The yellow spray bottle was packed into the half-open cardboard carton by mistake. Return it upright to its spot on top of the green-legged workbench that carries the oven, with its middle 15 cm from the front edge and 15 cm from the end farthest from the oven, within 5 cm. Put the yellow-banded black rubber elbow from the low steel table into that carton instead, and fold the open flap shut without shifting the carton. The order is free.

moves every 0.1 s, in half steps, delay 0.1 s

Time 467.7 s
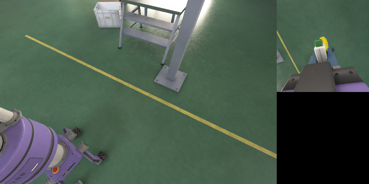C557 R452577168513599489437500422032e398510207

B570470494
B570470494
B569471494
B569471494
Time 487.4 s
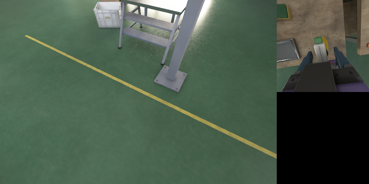C557 R662592000515598490446500416072e602514000

R492468501
R488446503
R482428507
R471428508
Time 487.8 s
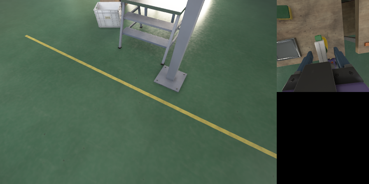C557 R660583000515598490446500416072e599509000

R446444511
R427462512
R416476514
R422484513502502501500
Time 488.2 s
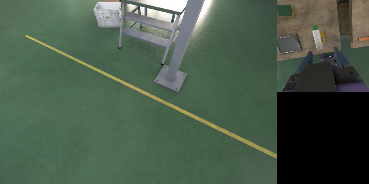C557 R650574000515598490446500416072e590503000

R432490513
R452490506
R475496503
hold
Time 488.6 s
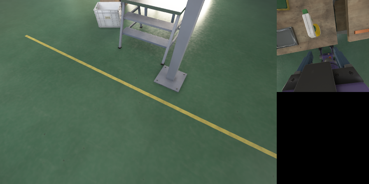C557 R637571000515598490446500416072e577497000

hold
hold
hold
B499503501
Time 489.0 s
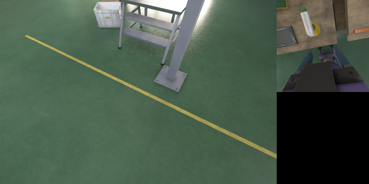C557 R636571000514599491446500416072e577497000

B497508502
B494514504
B492519505
B490523506
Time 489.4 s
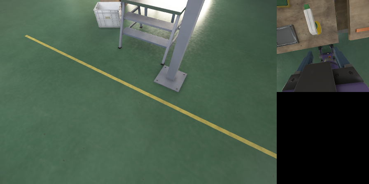C557 R637571000515599491446500416072e578497000

B488527508
B486531509
B485536510
B483540511
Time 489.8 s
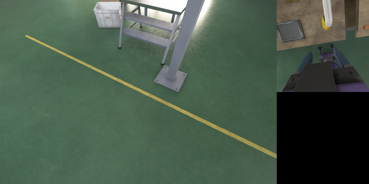C557 R642571000515599491449500414072e582497000

B481543512
B479547513
B478550514
B477553515
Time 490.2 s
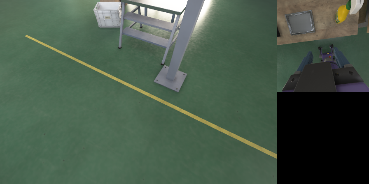C557 R646571000515599492452500412072e585497000

B476556516
B474559517
B473561517
B472563518
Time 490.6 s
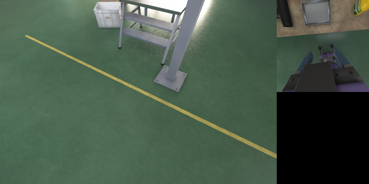C557 R652571000515599493457500410072e589497000

B471565518
B471566518
B471566519
B470566519
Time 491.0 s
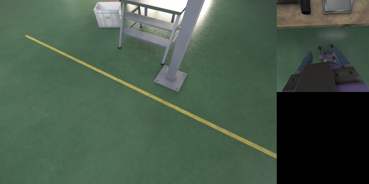C557 R656571000516599493461500408072e591497000

B470566519
B471567519
B471566518
B471566518
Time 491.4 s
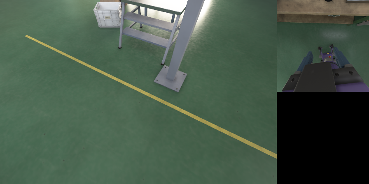C557 R657571000516599494467500406072e591497000

B472564518
B473562518
B473560517
B474558516
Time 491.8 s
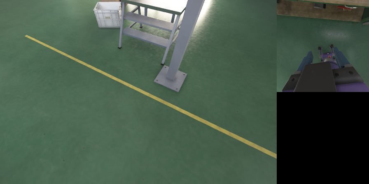C557 R657571000516599495472500404072e590497000

B476556516
B477553515
B478550514
B480546513
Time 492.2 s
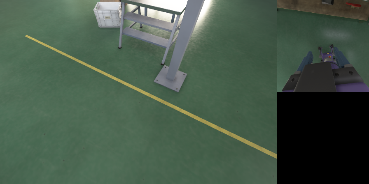C557 R655571000517599496477500403072e587497000

B481543512
B483539511
B485535510
B487531509
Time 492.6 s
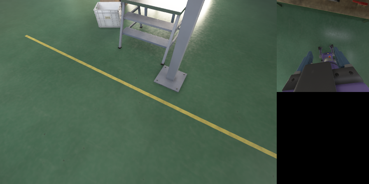C557 R652571000517599496481500402072e583497000

B488527507
B490522506
B493517505
B495512504
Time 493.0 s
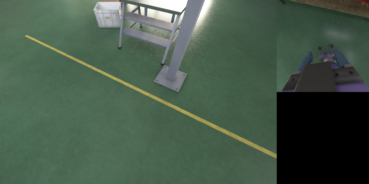C557 R650571000517599497483500402072e581497000

B497508502
hold
B500502500
B502504501
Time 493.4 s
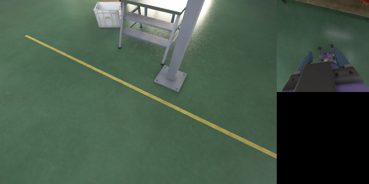C557 R650571000517599497483500401072e581497000

B504507502
B505510503
B506514503
B508517504
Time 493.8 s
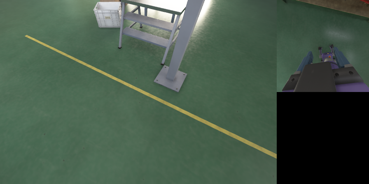C557 R652571000517599497484500401072e583497000

B509519505
B510522505
B512525506
B513528507
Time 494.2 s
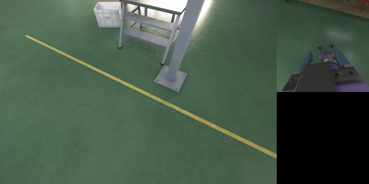C557 R658571000517599498485500401072e588497000

B514530507
B516533508
B517536509
B518539509
